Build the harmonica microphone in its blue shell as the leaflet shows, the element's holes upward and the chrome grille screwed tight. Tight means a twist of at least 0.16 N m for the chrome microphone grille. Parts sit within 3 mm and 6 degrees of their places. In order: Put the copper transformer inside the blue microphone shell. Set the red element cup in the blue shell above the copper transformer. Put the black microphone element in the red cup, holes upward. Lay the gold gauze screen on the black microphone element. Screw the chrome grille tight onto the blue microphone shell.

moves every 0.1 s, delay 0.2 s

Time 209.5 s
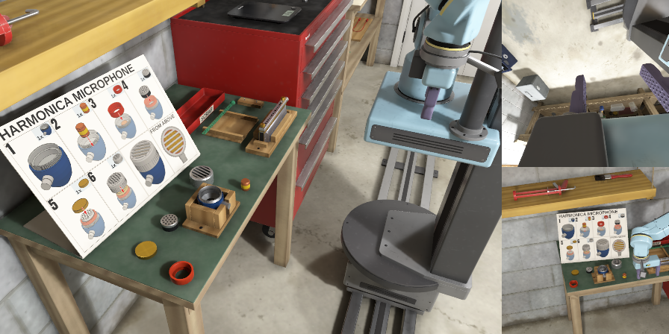C538 R575589401500600500538501592072e607510470

hold
B500503500
B500512500
B500523500
B500534500
B500544500
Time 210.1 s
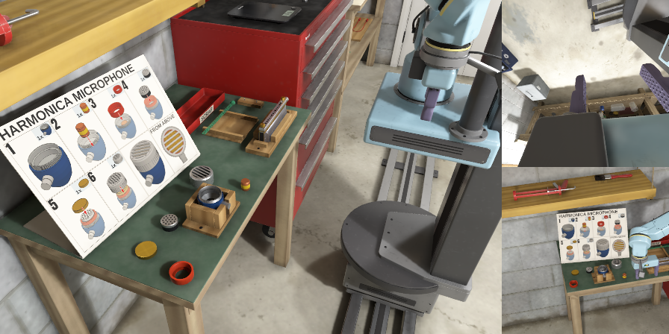C538 R574589398499600499538501592072e607510468

B500552500
B499558499
B499561499
B500563500
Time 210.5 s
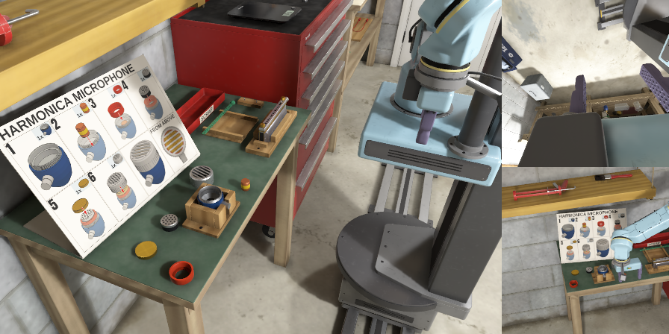C538 R566589379500600499538501592072e600510452

B500562500
B500559500
B500554500
B499547500
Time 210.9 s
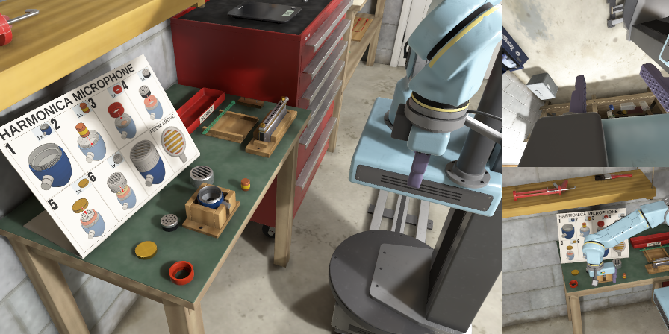C538 R557589357500600500538501592072e589510426

B499538499
B500529499
B500514500
hold
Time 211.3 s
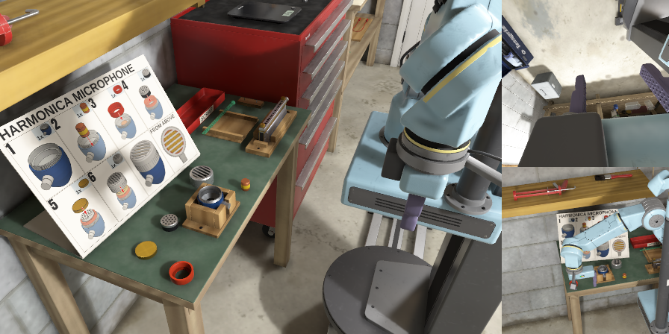C538 R548589335500600500538500592072e581510407

hold
hold
hold
hold
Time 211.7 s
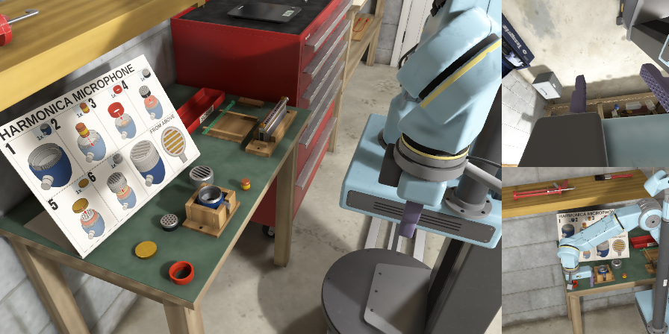C538 R547589334500600499538501592072e580510404

R499501501500500500460
R497504507
R494508514
R488513525
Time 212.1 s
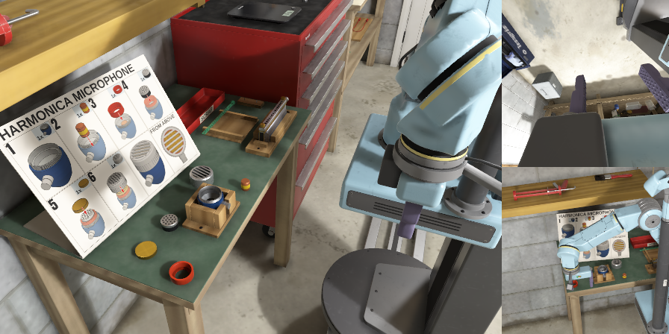C538 R547590334500600500538501592071e580510404

R484519534
R481523541
R480525543
R479526544
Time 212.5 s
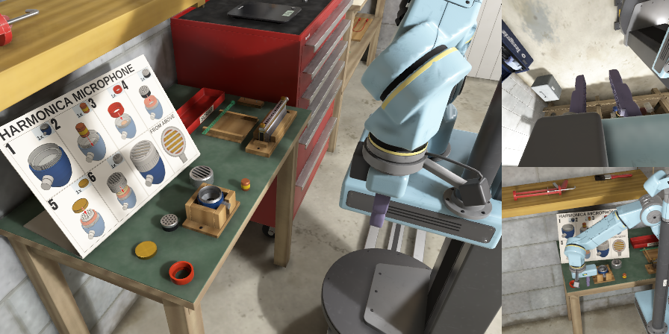C538 R541597346500600499538501592032e578508408

R479526544
R480526545
R480525544
R479525544
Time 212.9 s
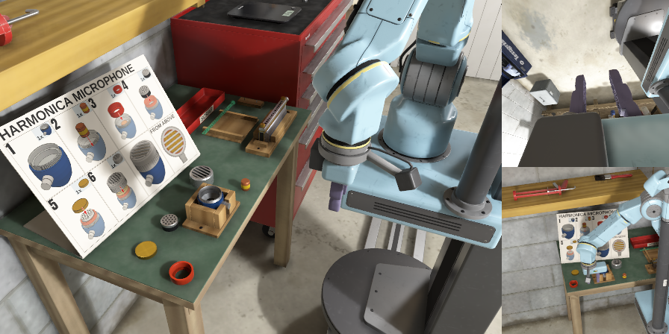C538 R532608366500600499538501592032e573506414

R479526544
R480526545
R480526544
R479527545
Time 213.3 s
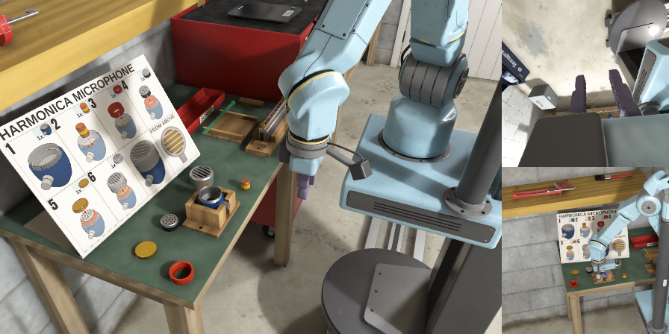C538 R522620385500600499538501592032e565507418

R479526544
R479526544
R480526544
R480527545
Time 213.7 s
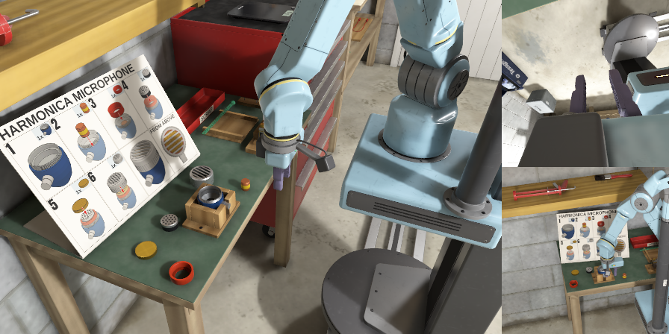C538 R513631404500600500538501592032e553510422

R480526544
R480526542
R480526541
R483523536500501500500
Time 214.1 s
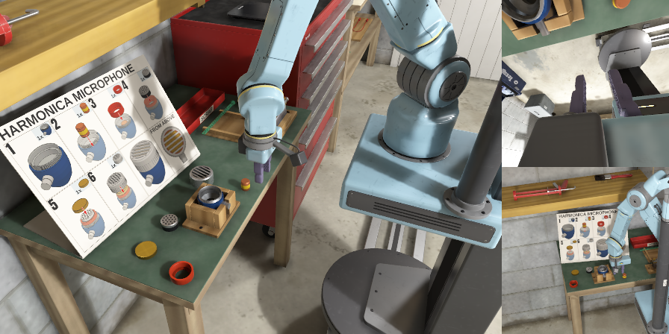C538 R503643423500600500538500592032e538517431

R486519530
R491513520
R494509513
R497505506
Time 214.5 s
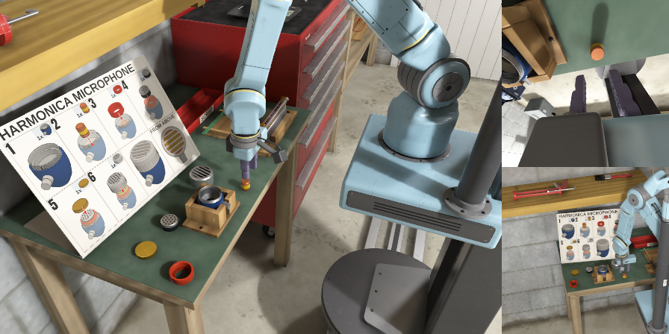C538 R496653438500600500539500592032e526525441

hold
hold
R499505500
R498510500
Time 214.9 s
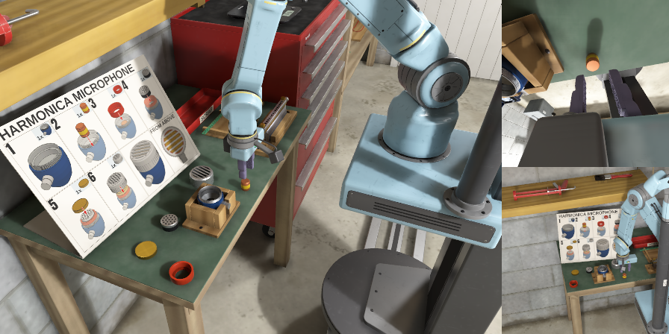C538 R495654440500600500539501592032e523527444

R498513500
R498512500
R499511501
R500508502
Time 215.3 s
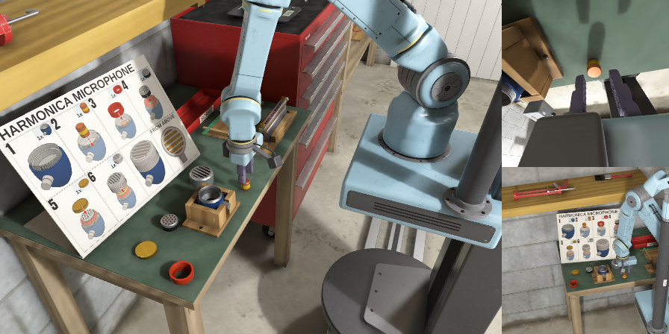C538 R494659440500600500539500592032e521530443

hold
hold
hold
R500500500500500499487
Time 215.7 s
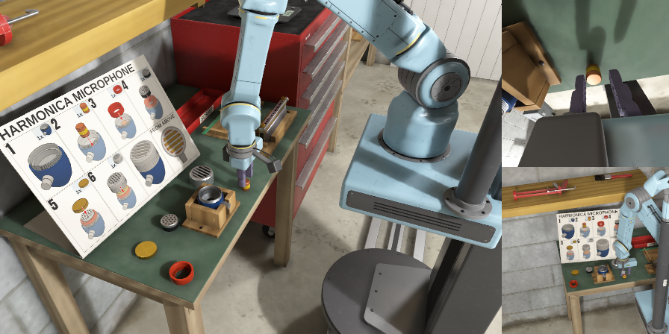C538 R494661441500600500539500592032e519533444

hold
hold
hold
R500497500500500501495
R500491500
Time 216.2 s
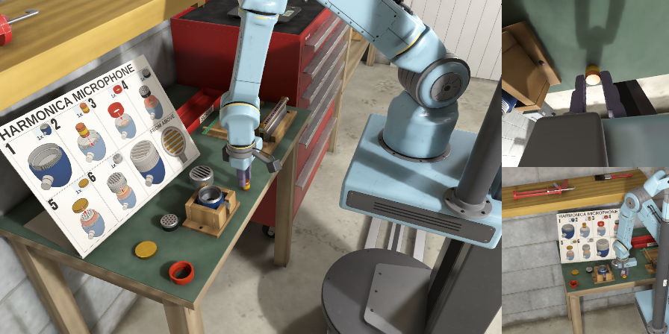C538 R494661441500600500539500592021e518533444

R499483498
R496476495
R490471488
R482468478
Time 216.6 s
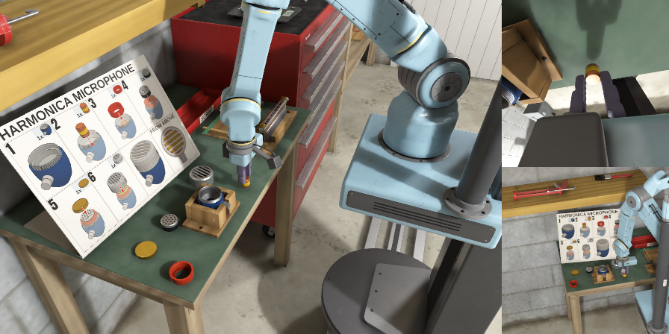C538 R494658441499600500539501592021e521529444

R476470470
R472476466
R472484467
R475493470
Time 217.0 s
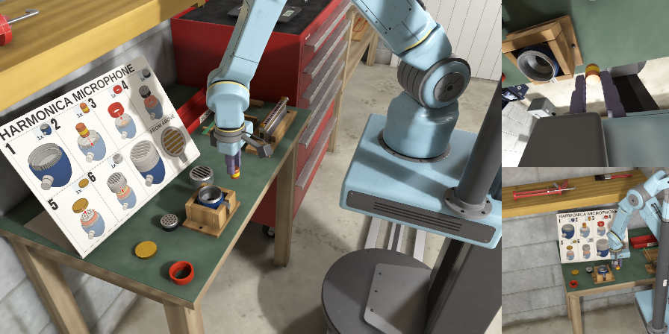C538 R487644432500600500539500592021e528523438

R481500477
R489505486500500500500
R495506494
hold
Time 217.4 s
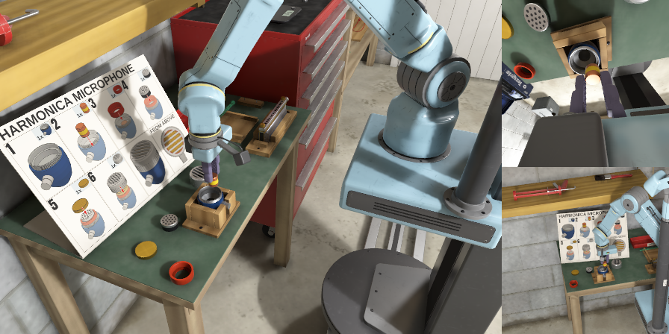C538 R477640419500600500539500592021e527526431

hold
hold
R500500500
R500501500
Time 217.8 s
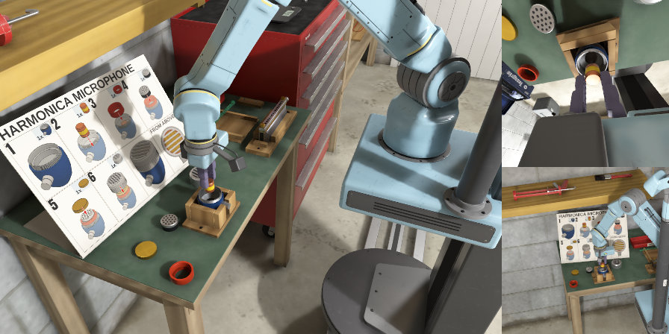C538 R475642417500600500539500592021e526528429

R500506499
R500511499
R500513500
R500513500
R500511500
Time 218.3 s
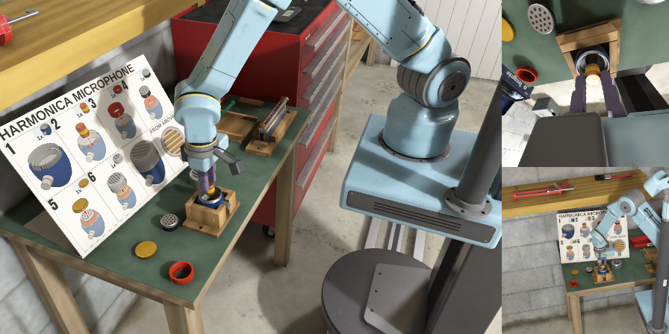C538 R475644417500600500539500592021e525529429

R500508500
R500507501
R500507500
R500504500
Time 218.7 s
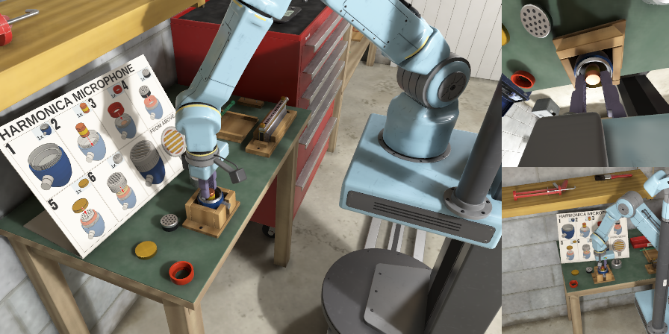C538 R475649417500600500539500592021e522532428

hold
hold
R500500500
R500500500500500500510
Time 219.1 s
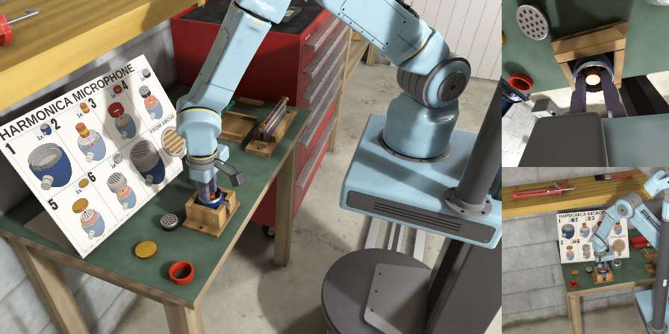C538 R475651417500600500539500592021e522534428

R500500500500500500503
hold
hold
hold
hold
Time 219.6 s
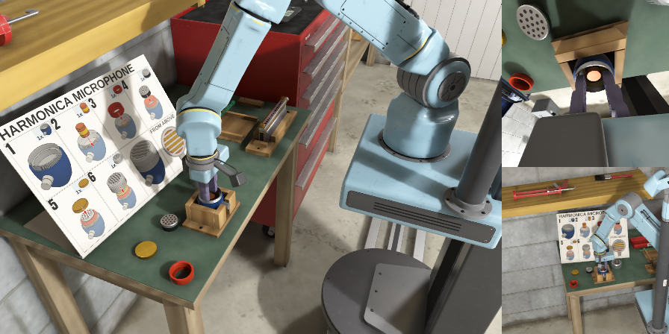C538 R475651417500600500539500592024e522534428

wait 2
R500495500
R500489499
R499487497
R498489492
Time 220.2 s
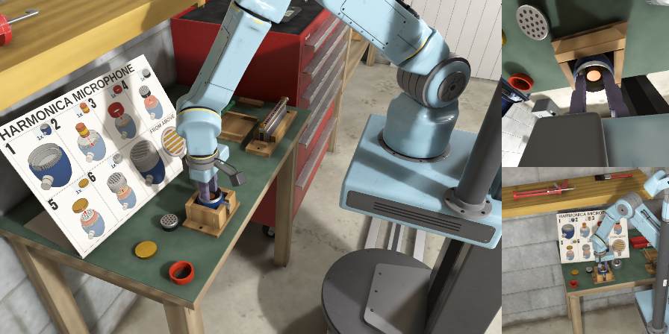C538 R475650417500600500539500592024e522533428

R494494480
R491498468
R489503459
R487506456
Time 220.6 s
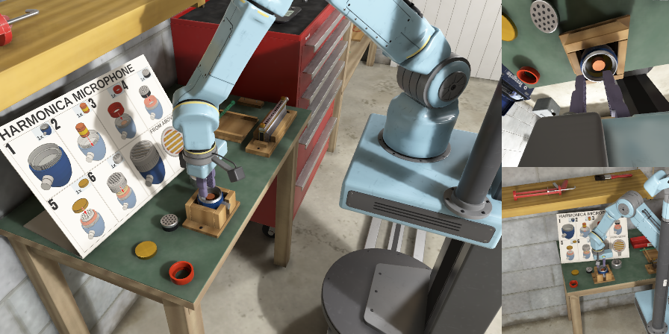C538 R474646413500600500539500592024e524531426

R486507454
R487508454
R488510456
R488511459
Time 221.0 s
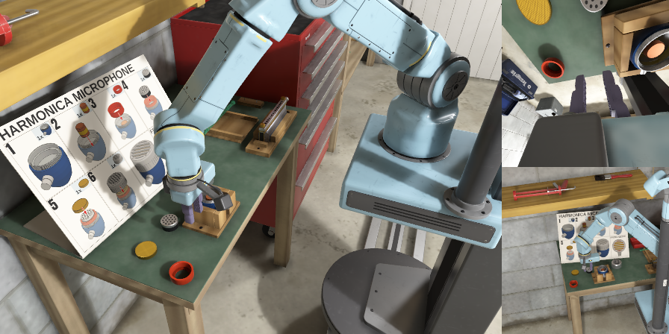C538 R469648393500600500539500592024e523539415

R490512465
R492511473
R495510483
R498509491
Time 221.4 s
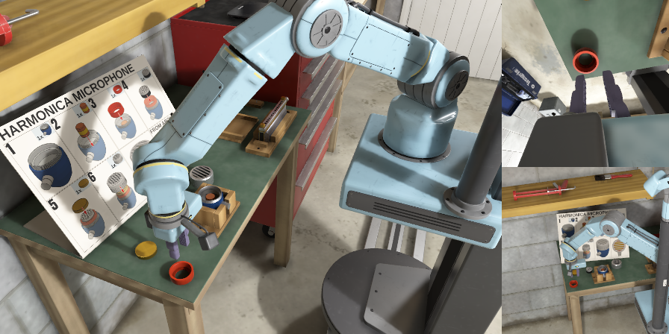C538 R464652376500600500539500592024e521551405

R499505497
R499501499
hold
hold
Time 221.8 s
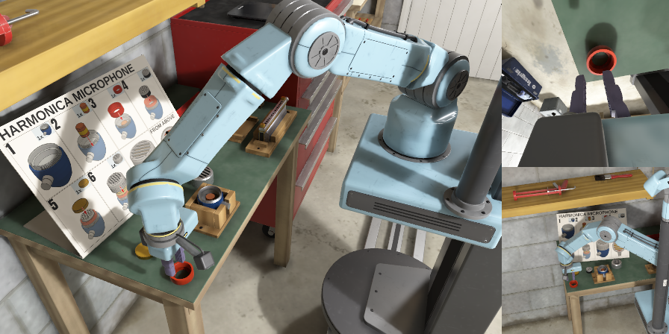C538 R463656371500600500539500592024e521556402

R500504500500500500533
R500508501
R500510501
R500510501
